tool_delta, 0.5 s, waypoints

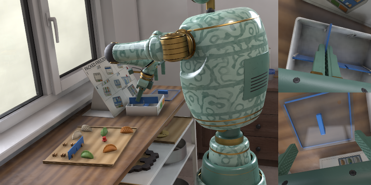R 65 616 2195, 0 100 0, -38 0 -92, 110. L -62 669 1965, -38 92 10, 25 0 97, 2. Base. Camera 740, -3 31 95, 100 9 0

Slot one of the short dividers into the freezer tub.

R500500500 L495500510500504500498
